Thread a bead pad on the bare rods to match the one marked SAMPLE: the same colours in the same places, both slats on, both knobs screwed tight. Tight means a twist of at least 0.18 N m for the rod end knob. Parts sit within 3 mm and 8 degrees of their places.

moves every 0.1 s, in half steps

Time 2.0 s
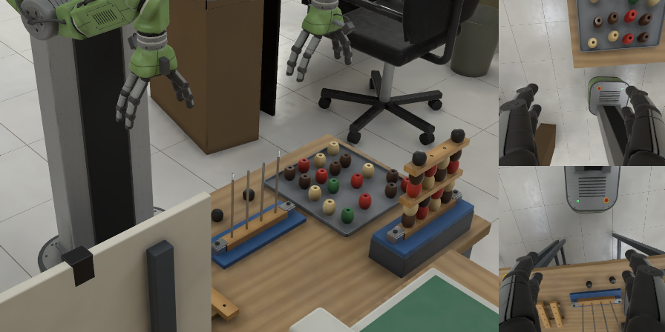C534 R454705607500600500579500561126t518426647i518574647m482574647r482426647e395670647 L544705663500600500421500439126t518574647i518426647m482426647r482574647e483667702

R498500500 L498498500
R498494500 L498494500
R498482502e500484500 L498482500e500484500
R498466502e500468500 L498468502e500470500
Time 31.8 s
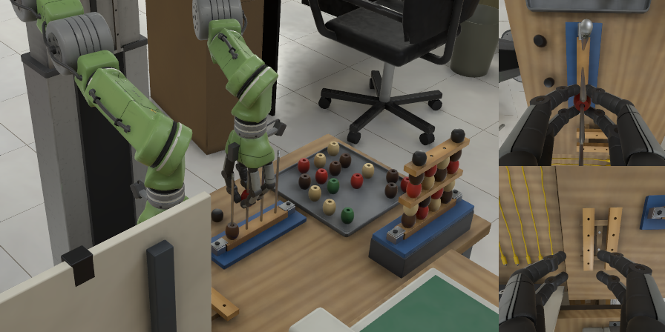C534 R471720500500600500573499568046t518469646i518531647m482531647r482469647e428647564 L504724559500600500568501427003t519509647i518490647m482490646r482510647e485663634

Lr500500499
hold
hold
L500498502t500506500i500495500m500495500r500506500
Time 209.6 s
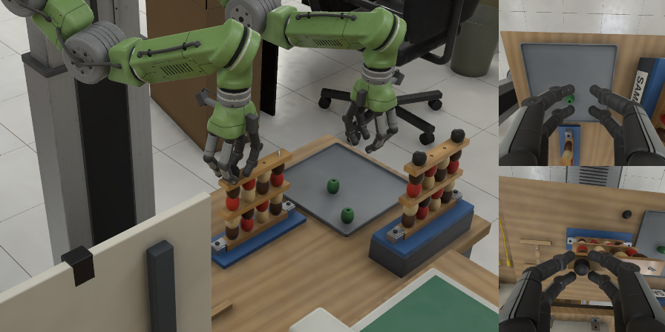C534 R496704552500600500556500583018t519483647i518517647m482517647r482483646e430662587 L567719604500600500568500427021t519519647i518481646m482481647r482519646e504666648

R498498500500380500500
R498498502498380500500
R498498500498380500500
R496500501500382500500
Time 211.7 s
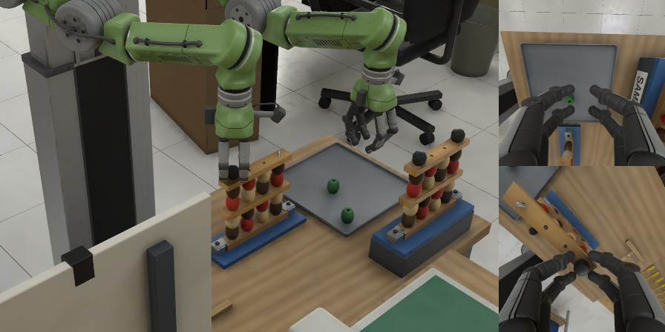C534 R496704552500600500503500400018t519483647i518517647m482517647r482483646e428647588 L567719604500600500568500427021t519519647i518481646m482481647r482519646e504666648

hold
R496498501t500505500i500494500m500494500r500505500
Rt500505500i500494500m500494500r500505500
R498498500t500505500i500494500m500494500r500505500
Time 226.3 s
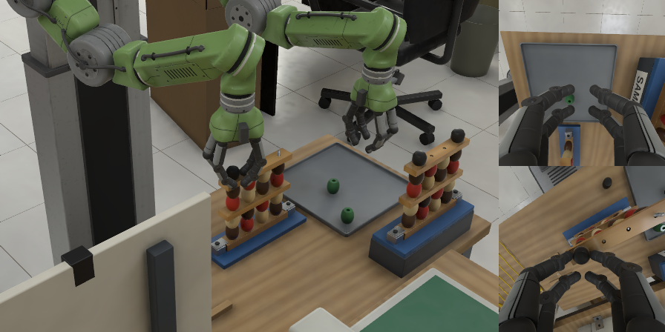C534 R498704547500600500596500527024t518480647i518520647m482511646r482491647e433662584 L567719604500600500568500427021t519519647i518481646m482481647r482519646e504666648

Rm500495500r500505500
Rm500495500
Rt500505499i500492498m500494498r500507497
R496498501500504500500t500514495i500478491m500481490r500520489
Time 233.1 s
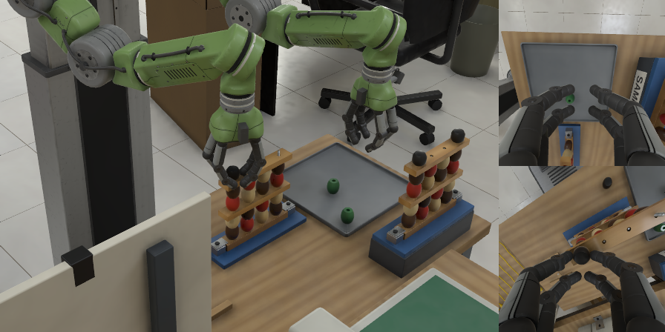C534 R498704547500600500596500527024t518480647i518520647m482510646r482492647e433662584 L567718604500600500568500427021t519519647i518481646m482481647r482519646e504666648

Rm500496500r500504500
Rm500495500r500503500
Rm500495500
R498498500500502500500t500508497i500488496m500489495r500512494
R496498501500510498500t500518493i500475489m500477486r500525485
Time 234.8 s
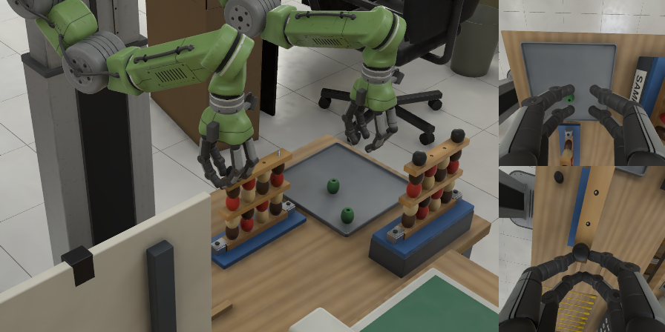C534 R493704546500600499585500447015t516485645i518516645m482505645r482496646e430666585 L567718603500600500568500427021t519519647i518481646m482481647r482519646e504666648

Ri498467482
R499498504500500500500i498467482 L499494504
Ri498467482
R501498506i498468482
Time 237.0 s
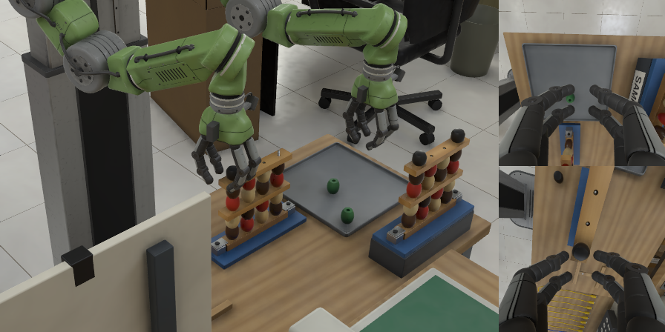C534 R493704546499600499585500447034t519474646i518525646m482523646r482476647e430666585 L567717604500600500568500427021t519519647i518481646m482481647r482519646e504665648

Rt500503500
hold
Ri500499500
Rm500499500
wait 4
R498492500
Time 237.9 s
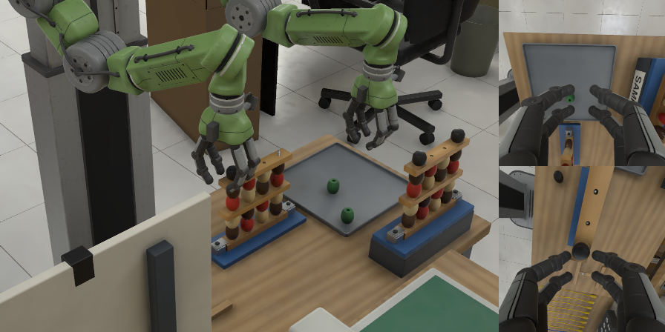C534 R493704546499600499585500447030t519477646i518523647m482523646r482477646e430666585 L567717604500600500568500427021t519519647i518481646m482481647r482519646e504665648

R498490502502500498500
R498494502
hold
R498498500
hold
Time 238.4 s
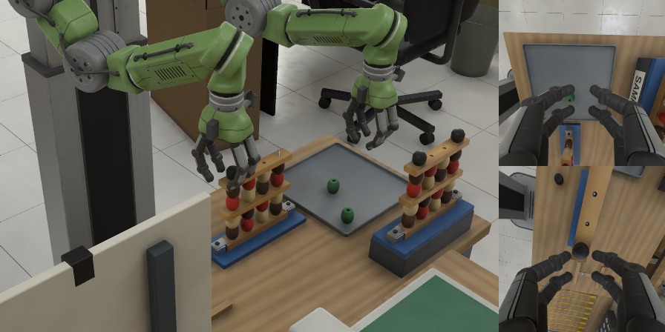C534 R493703546500600500585500447030t519477646i518523647m482523646r482477646e430665584 L567717604500600500568500427021t519519647i518481646m482481647r482519646e504665648

R501506506 Le504514497
R505514517500500502500
R506512521 L498498500
R504502511
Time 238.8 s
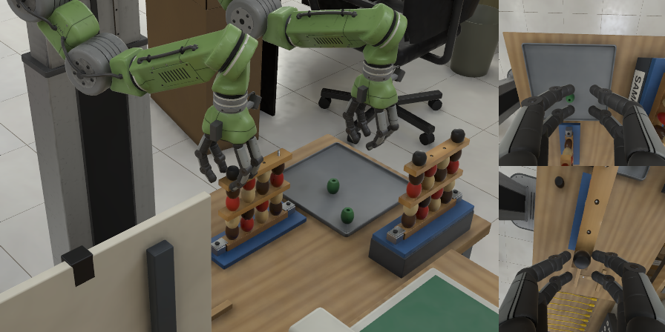C534 R495705549499600500585501447030t519477646i518523647m482523646r482477646e431667585 L567717604500600500568500427021t519519647i518481646m482481647r482519646e505667648

hold
hold
hold
R496498499t500504500i500495500m500495500r500504500
R495496497502500498500
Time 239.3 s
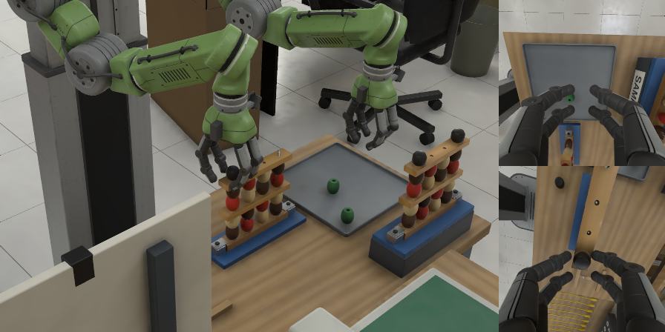C534 R494705549499600500585500447026t519479646i518521647m482521646r482478646e431667585 L567717604500600500568500427021t519519647i518481646m482481647r482519646e505667648

R495494495t500504500i500495500m500495500r500504500e498492498 Le502502498
Rt500504500i500495500m500495500r500504500e500490498
Rt500499500i500499500m500495500r500504500
Ri500500499m500495500r500504500
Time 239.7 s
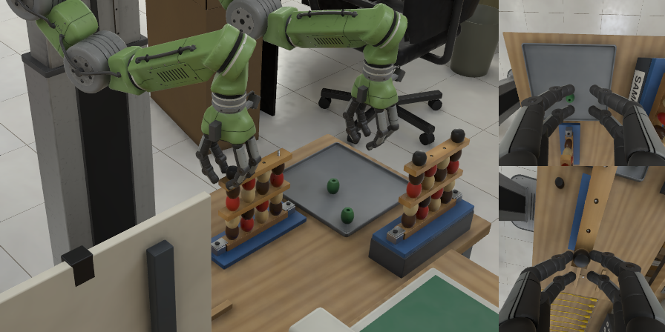C534 R494705548500600501585500447023t519480646i518519647m482515646r482483646e431666585 L567717604500600500568500427021t519519647i518481646m482481647r482519646e505667647

Rm500495500r500504500
Rm500495500r500504500
Rm500495500r500504500
Rm500495500r500504500
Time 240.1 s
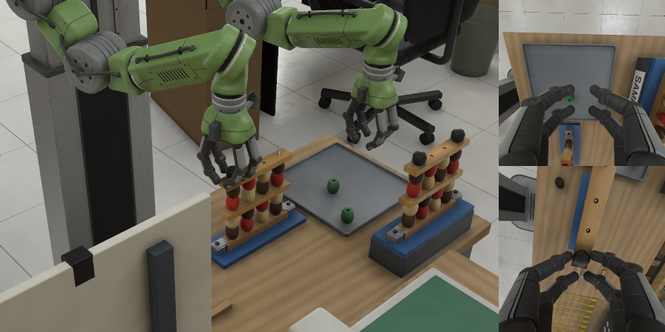C534 R494705548500600501585500447024t519479646i518520646m482509647r482488646e431666585 L567717604500600500568500427021t519519647i518481646m482481647r482519646e505667647

Rm500495500r500504500
Ri500500501m500496500r500504500
Rr500505500
Rr500505500
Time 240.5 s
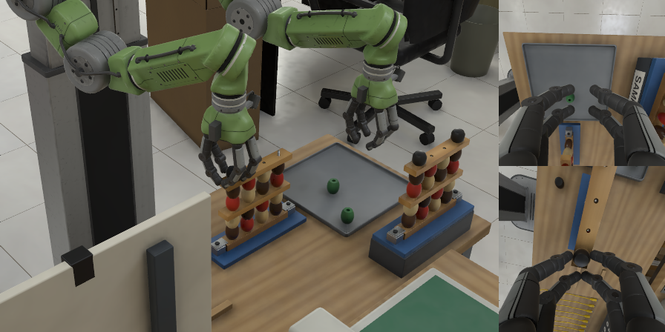C534 R494704548500600501585500447025t519479646i518520647m482506647r482492647e431666585 L567717604500600500568500427021t519519647i518481646m482481647r482519646e505667647

R496500503500504500500i500498499m500498499r500501499
R496500503500512500500t500510497i500484494m500484492r500514493
R494498503500522500500t500519492i500471486m500472483r500526484
R492498503500534500500t500524488i500463479m500465475r500534477e496494503 Le502502498
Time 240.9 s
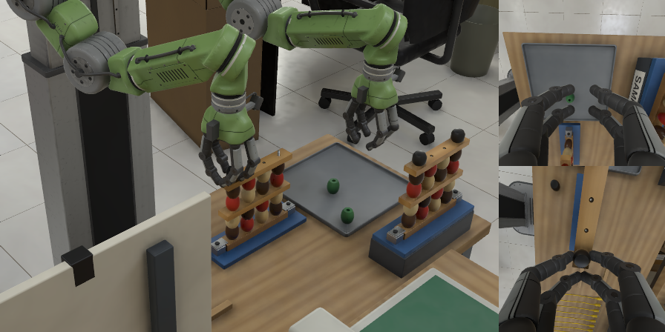C534 R494705549500600501578500437018t518483645i518517646m482503646r482493646e430667585 L567717604500600500568500427021t519519647i518481646m482481647r482519646e505667647

R493498505500542500500t500523489i500464480
R491496506500544500500
R490496504500544500500
R490496504500546500500
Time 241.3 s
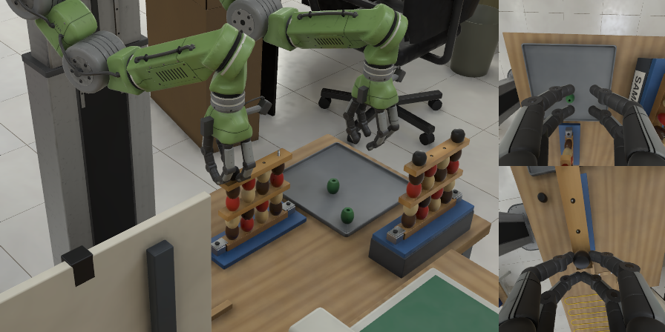C534 R493705550500600501554501416017t518484645i518516646m482503646r482493646e429667586 L568717604500600500568500427021t519519647i518481646m482481647r482519646e505668648

R490496504500536498500
R492496501500518498500
R492496501500506500500
hold
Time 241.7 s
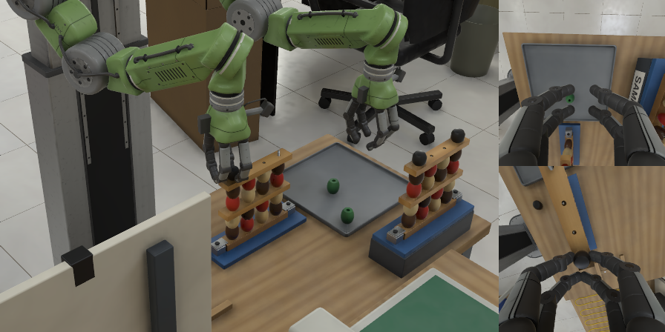C534 R493705550500600500544500410017t518484645i518517646m482503646r482493646e429667586 L568717604500600500568500427021t519519647i518481646m482481647r482519646e505668648

hold
R496498501500500500500
hold
hold
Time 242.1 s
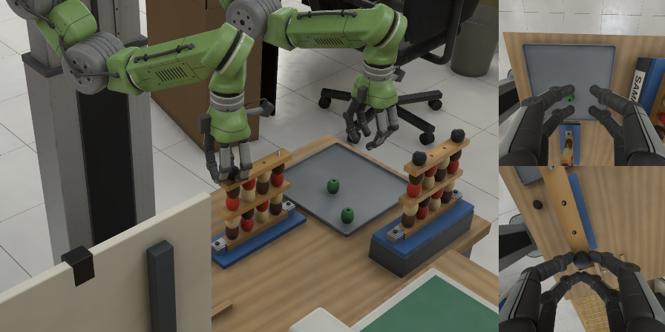C534 R493705550500600500545500411017t518484645i518516646m482503646r482493646e429667586 L567717604500600500568500427021t519519647i518481646m482481647r482519646e505668648

hold
Rt501514494i499478490m500478487r500522488
Rt500502499i500496499m500496498r500504498
Rt500499500i500501500m500501500r500499500
Rt500499500i500501500m500502500r500498500
Rt500498500i500501500m500502500r500498500
Rt500498500i500501500m500502500r500497500
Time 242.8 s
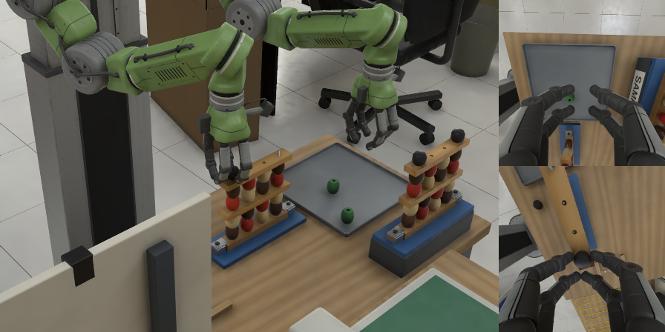C534 R493705550500600500544500410022t518481645i518520647m482506646r482490646e429667586 L567717604500600500568500427021t519519647i518481646m482481647r482519646e505668647

Rt500493501i500505500m500509500r500490500
Ri500506500m500515500r500487500
Rt501496501i500504500m500514500r500490500
Rt501500500i500500499m500510500
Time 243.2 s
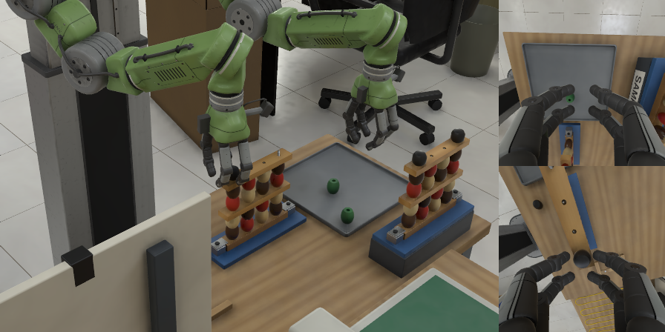C534 R493705550500600500544500410034t518475646i518525647m482518646r482479646e429667586 L567717604500600500568500427021t519519647i518481646m482481647r482519646e505668647

Rt500502500i500498500
Rt500502500
hold
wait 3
R496494501t500498500i500502500m500502500r500498500
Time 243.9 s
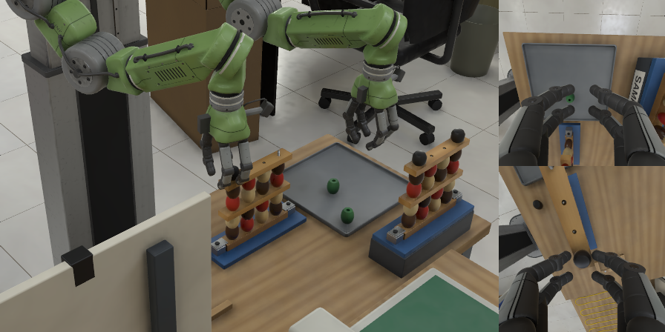C534 R493705550500600500544500410030t518477646i518523647m482523646r482477646e429667586 L567717604500600500568500427021t519519647i518481646m482481647r482519646e505668647

R494486501500502498500
R496478501
R496470503500496500500
R500456512500474500500e502460502 Le502502498
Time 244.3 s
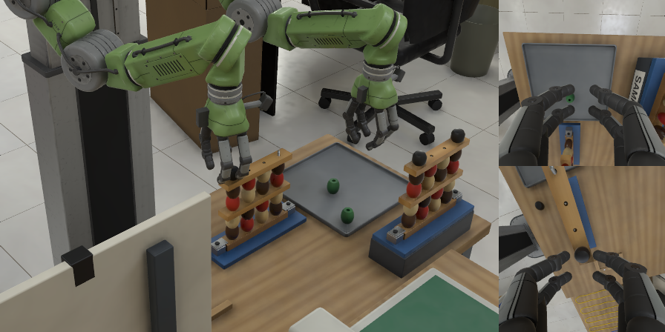C534 R493701550501600500545500411034t518475646i518525647m482525646r482476646e429665586 L567717604500600500568500427021t519519647i518481646m482481647r482519646e505668647

R504450524500452500500
R509462539500436500500
R513482553500430500500
R514492556500428500500
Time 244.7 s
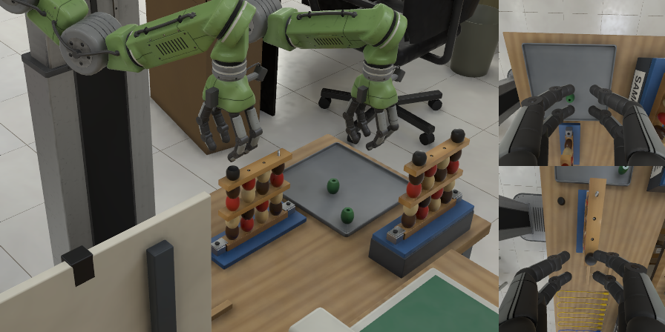C534 R495693558501600500578500438034t518475646i518525647m482525646r482476646e429658589 L567717604500600500568500427021t519519647i518481646m482481647r482519646e505668647

R514498556500428500500
R513506553500428500500
R512512549500428500500
R510518545500428500500
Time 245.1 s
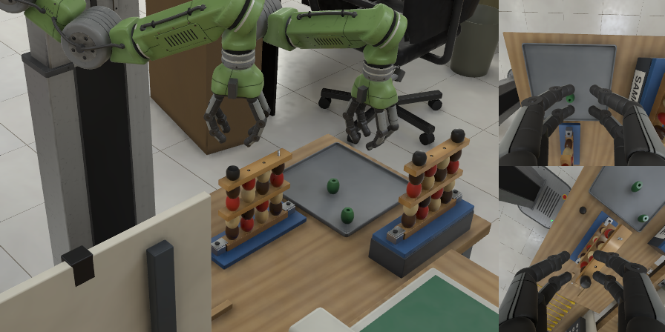C534 R498694569500600500599500487034t518475646i518525647m482525646r482476646e429657592 L567717604500600500568500427021t519519647i518481646m482481647r482519646e505668647

R509522541500428500500
R508528537500428500500
R508534533500428500500
R505538528502428500500
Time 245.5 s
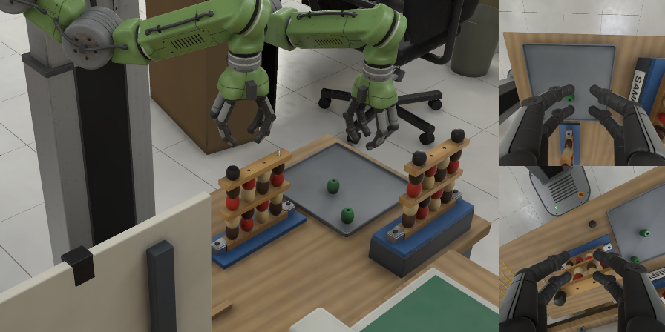C534 R500701577500600499592501540034t518475646i518525647m482525646r482475646e428659595 L567717604500600500568500427021t519519647i518481646m482481647r482519646e505668647

R504540524502428498500
R502542522500428498500
R504542522500428498500
R504542522500428500500
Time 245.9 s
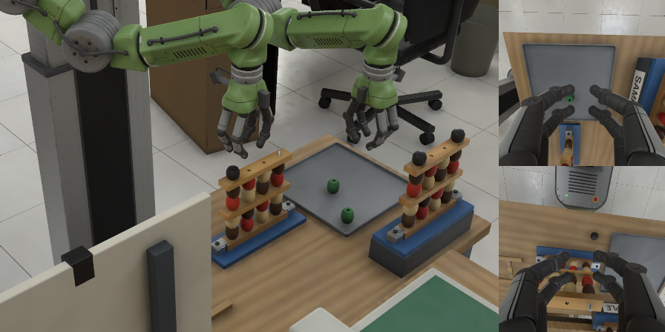C534 R502710582500600500557500582034t518475646i518525647m482525646r482475646e427661596 L567717604500600500568500427021t519519647i518481646m482481647r482519646e505668647

R504544522500428500500
R504544522500428498500
R504546522500428498500
R504546524500428498500
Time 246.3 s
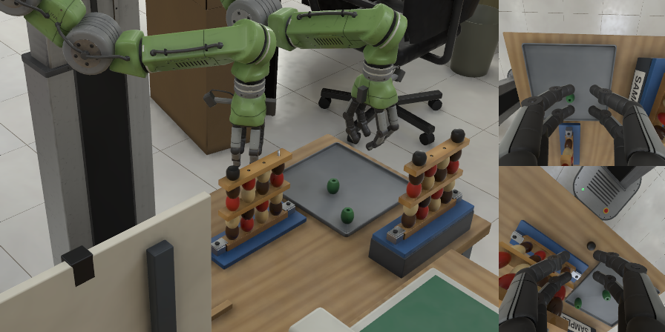C534 R503720587500600500507500600034t518475646i518525647m482525646r482475646e427663597 L567717604500600500568500427021t519519647i518481646m482481647r482519646e505668647

R504548524500428498500
R502554522500428500500
R503556520500430500500
R500558514502438498500
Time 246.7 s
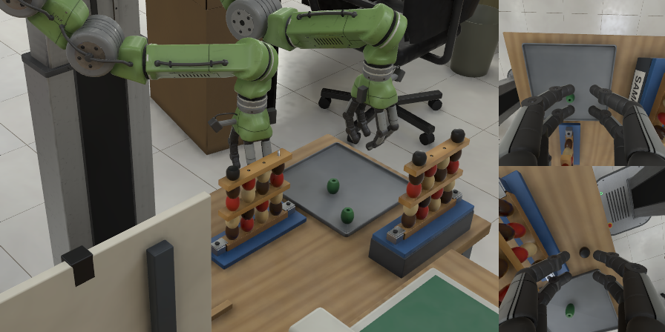C534 R505731592499600500454500589034t518475646i518525647m482525646r482475646e428664598 L567717604500600500568500427021t519519647i518481646m482481647r482519646e505668647

R499554508502452498500
R499542504500474498500
R498526500
R496510501
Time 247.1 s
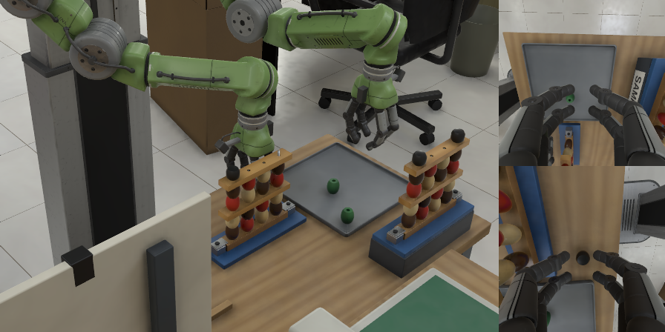C534 R505741593500600500435500576034t518475646i518525647m482525646r482475646e429666598 L567717604500600500568500427021t519519647i518481646m482481647r482519646e505668647

hold
hold
R498498498500500500500
hold
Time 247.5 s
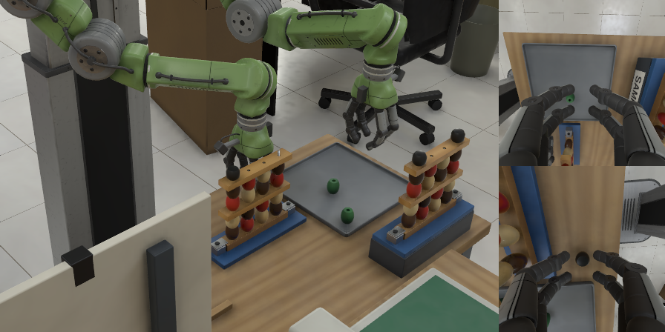C534 R505741593500600500436500576034t518475646i518525647m482525646r482475646e429666598 L567717604500600500568500427021t519519647i518481646m482481647r482519646e505668647

R498500500
R498498500t500502500i500497500m500498500r500502500 L498496500
R496502501t500504500i500495500m500495500r500504500
R496510501t500504500i500495500
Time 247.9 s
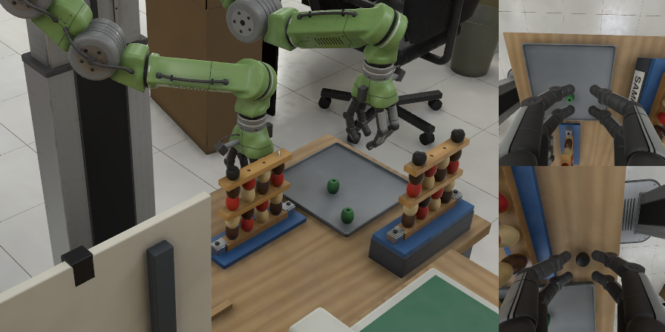C534 R505742593500600500436500577028t518478646i518522647m482522646r482478646e429666598 L567717604500600500568500427021t519519647i518481646m482481647r482519646e505668647

R496516501t500504500i500495500m500496500r500504500 L496498501
R498516500t500504500i500495500m500496500r500504500
R498516500t500504500i500495500m500496500r500504500
R500514500t500504500i500495500m500496500r500504500
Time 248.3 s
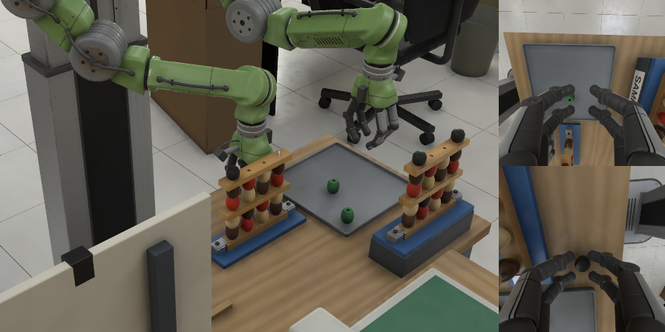C534 R505745593500600500436500576017t518483646i518516647m482517646r482482646e429667598 L567717604500600500568500427021t519519647i518481646m482481647r482519646e505668647

R498510500t500504500i500495500m500495500r500504500
R496506501t500504500i500495500m500496500r500504500
R498502500t500504500i500494500m500495500r500504500
Rt500504500i500494500m500495500r500504500
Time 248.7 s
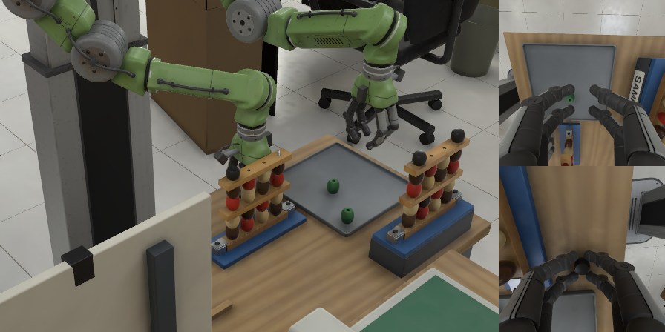C534 R505747593500600500436500577006t518488646i518510647m482512646r482487646e430667598 L567717604500600500568500427021t519519647i518481646m482481647r482519646e505668647

Rt500504500i500494499m500495500r500504500
Rt500504500i500495499m500495500r500504500
Rt500504500i500497500m500495500r500504500
R498496500t500505500m500495500r500504500
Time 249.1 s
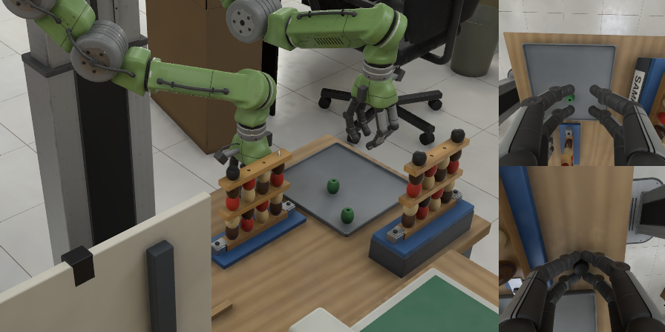C534 R505747593500600500436500577000t518492647i518506647m482507647r482491647e430667598 L567717604500600500568500427021t519519647i518481646m482481647r482519646e505668647

R498486500m500500499r500505500
R498470500500496500500t500504498i500493497m500493497r500506498
R498450498500480500500t500513492i500478488m500479489r500519489
R499436494500460500500t500522486i500467478m500468479r500530480
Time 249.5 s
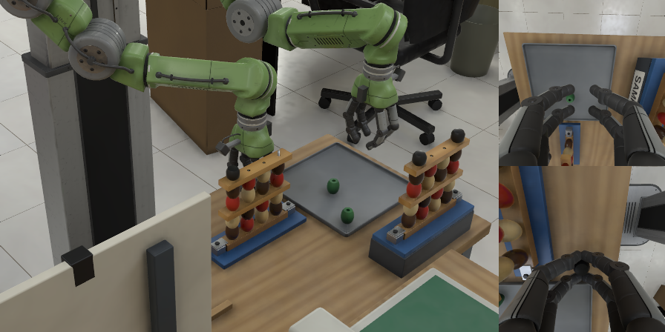C534 R505739592501600500428500569000t519494646i518505646m482505646r482494646e428666598 L567717604500600500568500427021t519519647i518481646m482481647r482519646e505668647

R503434491500442500500t500525485i500464475m500465476r500533477
R506440489500432500500
R508444486500426502500
R507448484498424502500
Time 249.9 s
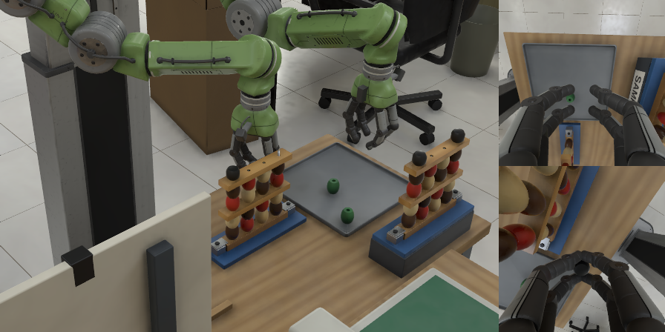C534 R507726590500600500403500526000t519495646i518504646m482504645r482494645e429662598 L567717604500600500568500427021t519519647i518481646m482481647r482519646e505668647

R505452485498426500500
R506452487500426500500
R506452487500426500500
R506454487500426500500
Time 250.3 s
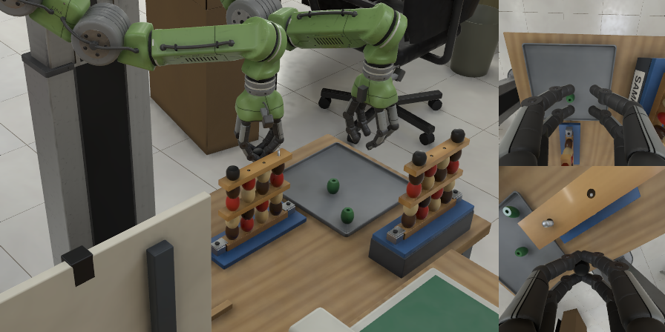C534 R509716587501600500404501471000t519495646i518504646m482504645r482494645e431657597 L567717604500600500568500427021t519519647i518481646m482481647r482519646e505668647

R506454487498424500500
R508454486498426500500
R508454486500426500500
R508452486500426500500
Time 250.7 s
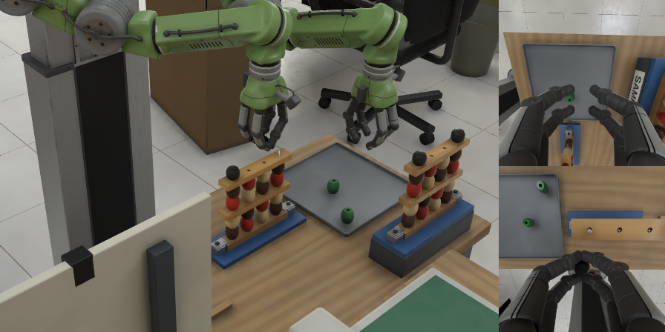C534 R511706584501600500434500425000t519495646i518504646m482504645r482494645e434652596 L567717604500600500568500427021t519519647i518481646m482481647r482519646e505668647

R507452484500424500500
R509454482500424500500
R514458475498426500500
R517462469498426500500
